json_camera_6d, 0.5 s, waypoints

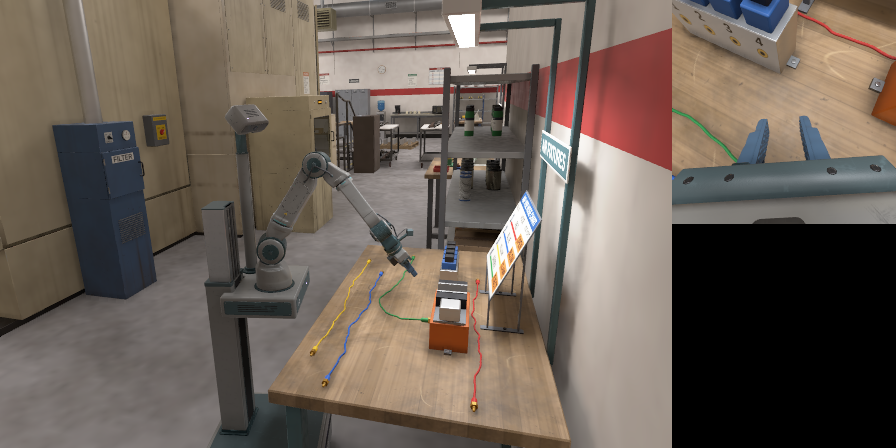R 302 188 1804, 59 72 37, 26 26 -93, 36. Base. Camera 800, -3 -96 -28
{"arm": {"position": [0.302, 0.188, 1.804], "rotation": [0.765, -0.642, 0.038, 0.264, 0.259, -0.929], "gripper": 0.036}, "base": [0.000, 0.000, 0.000]}

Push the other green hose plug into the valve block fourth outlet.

{"arm": {"position": [0.332, 0.144, 1.978], "rotation": [0.600, -0.725, 0.339, 0.649, 0.194, -0.736], "gripper": 0.036}, "base": [0.000, 0.000, 0.000]}
